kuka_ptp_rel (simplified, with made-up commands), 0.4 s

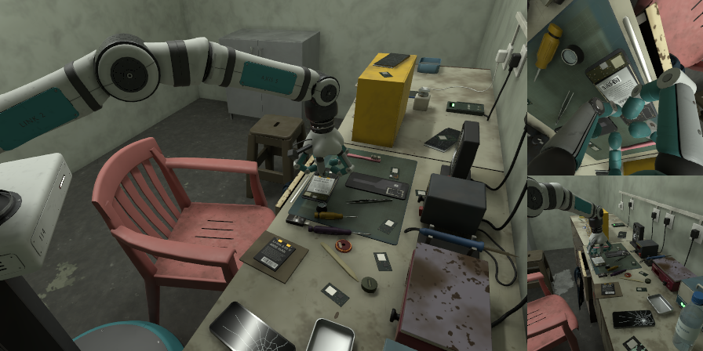R joints -4 65 47 -2 63 -47, 810 52 44, 9 -2 -100, 61 79 4, 23, tips 0 5 138, 26 -8 108, 16 22 108, -16 22 109, -25 -8 108. Torso joints 669. Camera 467 -590 560, 21 79 -57, 95 -30 -6

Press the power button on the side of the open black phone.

PTP_REL {A1 -1.17, A2 2.89, A3 -4.24, A4 -4.69, A5 -0.41, A6 -20.83}
GRIP(22.4)
